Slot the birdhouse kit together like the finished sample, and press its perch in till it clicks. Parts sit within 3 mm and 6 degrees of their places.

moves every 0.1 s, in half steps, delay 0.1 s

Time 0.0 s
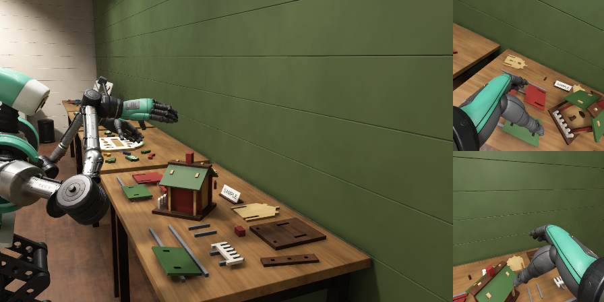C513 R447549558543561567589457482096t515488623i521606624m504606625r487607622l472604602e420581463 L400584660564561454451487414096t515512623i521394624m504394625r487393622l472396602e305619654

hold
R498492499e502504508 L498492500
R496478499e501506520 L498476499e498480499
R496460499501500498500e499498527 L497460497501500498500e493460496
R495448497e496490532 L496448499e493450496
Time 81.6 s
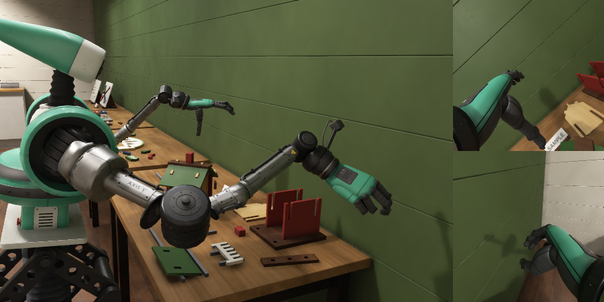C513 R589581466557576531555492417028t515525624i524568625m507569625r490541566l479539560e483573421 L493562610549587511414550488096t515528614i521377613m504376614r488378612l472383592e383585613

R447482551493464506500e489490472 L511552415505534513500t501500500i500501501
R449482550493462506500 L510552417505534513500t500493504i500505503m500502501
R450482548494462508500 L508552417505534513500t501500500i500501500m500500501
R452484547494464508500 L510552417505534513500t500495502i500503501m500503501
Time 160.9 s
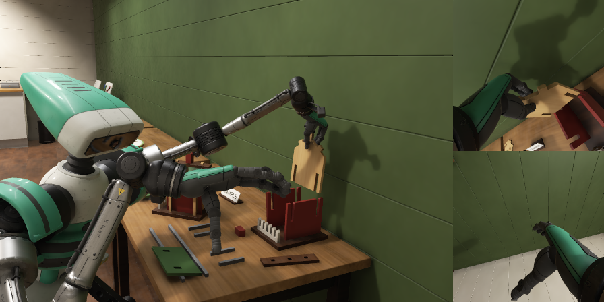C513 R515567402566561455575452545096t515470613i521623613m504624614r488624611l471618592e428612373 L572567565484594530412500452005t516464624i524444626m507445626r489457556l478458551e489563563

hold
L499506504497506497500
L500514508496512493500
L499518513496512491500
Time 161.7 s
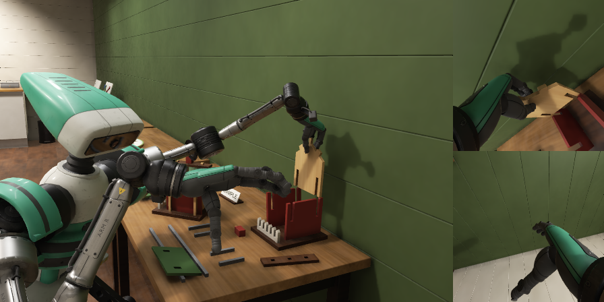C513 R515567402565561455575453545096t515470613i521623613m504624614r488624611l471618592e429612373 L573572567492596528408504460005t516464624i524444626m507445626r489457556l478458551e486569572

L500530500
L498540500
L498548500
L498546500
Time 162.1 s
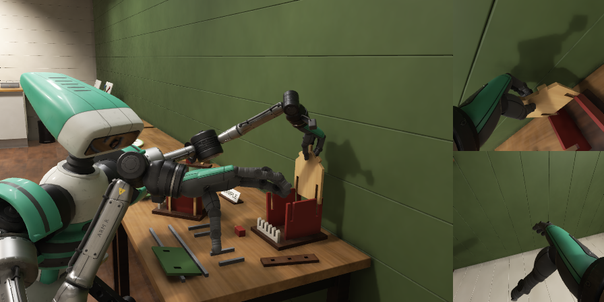C513 R515567402565561455575453545096t515470613i521623613m504624614r488624611l471618592e429612373 L573579567492595528408504460005t516464624i524444626m507445626r489457556l478458551e485572575

L500536500
L500520498
hold
hold
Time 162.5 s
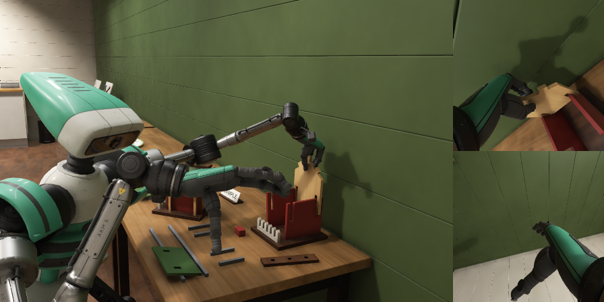C513 R515567402565561455575453545096t515470613i521623613m504624614r488624611l471618592e429612373 L573587567492595529408504460005t516464624i524444626m507445626r489457556l478458551e484576578

L498498500
hold
hold
Lt500480492i498510496
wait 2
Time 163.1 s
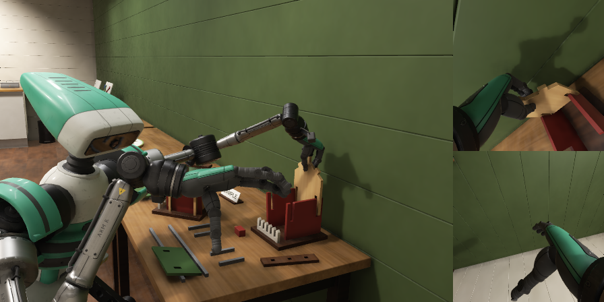C513 R515567402565561455575453545096t515470613i521623613m504624614r488624611l471618592e429612373 L573587567492596528408504460005t516464624i524444626m507445626r489457556l478458551e484576578

L500496498
L501494496
L501498496500498498500
L500502498
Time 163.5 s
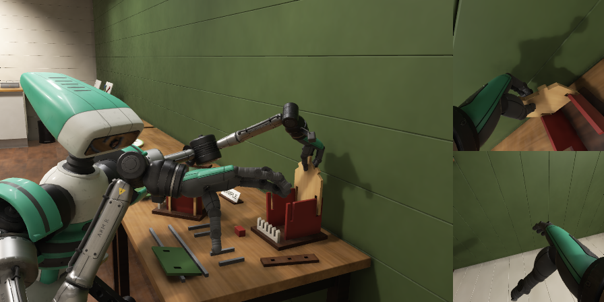C513 R515567402565561455575453545096t515470613i521623613m504624614r488624611l471618592e429612373 L573587567492596528408504460005t516464624i525444626m507445626r489457556l478458551e484576577

L500504500500500500500
L500504500e497494503
L498506500
L498506500
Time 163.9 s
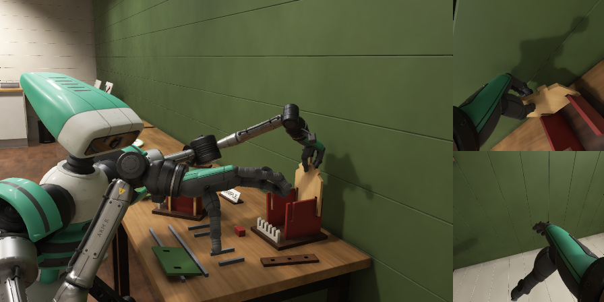C513 R515567402565561455575453545096t515470613i521623613m504624614r488624611l471618592e429612373 L573588567492596528409504459005t516464624i525444626m507444626r489457556l478458551e484576577

L500508500
L500506500
L498504500
L498502500
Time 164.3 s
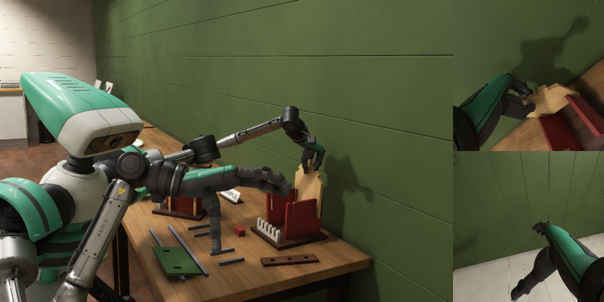C513 R515567402565561455575453545096t515470613i521623613m504624614r488624611l471618592e428612373 L573589566492596528409504460005t516464624i525444626m507445626r489457556l478458551e484576578

hold
hold
L500518502
L499534502
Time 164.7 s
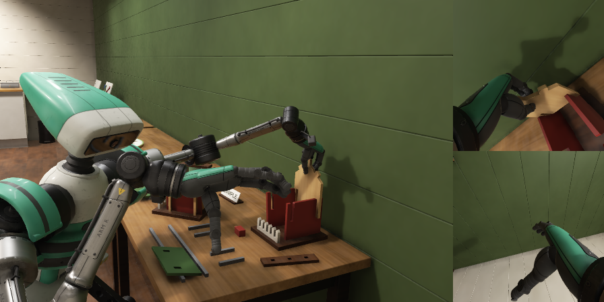C513 R515567402565561455575452545096t515470613i521623613m504624614r488624611l471618592e428612373 L573590566492596528409505460005t516464624i525444626m507445626r489457556l478458551e484576578

L499548504
L500544502
R498498500 L500536498t502480492i497510496
L498528499
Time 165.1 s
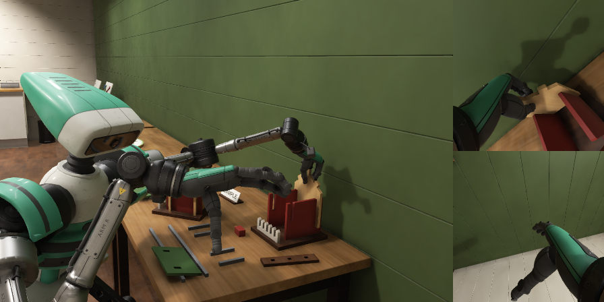C513 R515567402565561455575453545096t515470613i521623613m504624614r488624611l471618592e429612373 L573599567492596528409504459005t516464624i525444626m507444626r489457556l478458551e482580581

L500520498
L500514500
hold
L498500500
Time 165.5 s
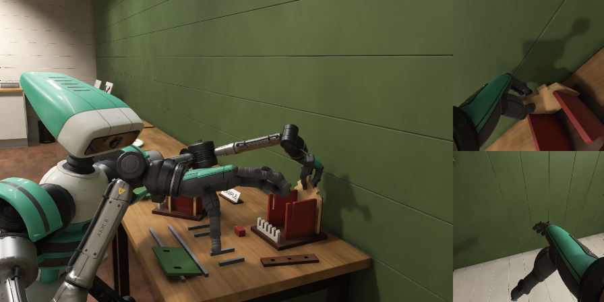C513 R515567402565561455575453545096t515470613i521623613m504624614r488624611l471618592e428612373 L573604567492596528409504460005t516464624i524444626m507444626r489457556l478458551e482582582

hold
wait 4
L500502500
L500506500
L500506500
